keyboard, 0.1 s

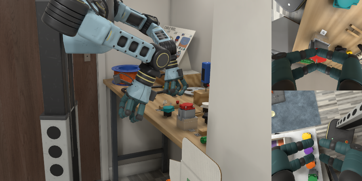R -36 379 980, -43 90 -8, -17 0 98, 9, tips 19 -13 109, 19 12 109, -19 13 109, -19 -13 109. L 183 443 1431, 21 96 -19, 67 0 74, 0, tips 19 6 109, 19 -7 108, -19 -6 109, -19 7 109. Base. Camera 575, 0 28 96, 100 1 0

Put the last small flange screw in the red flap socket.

L> a1 f6 s1
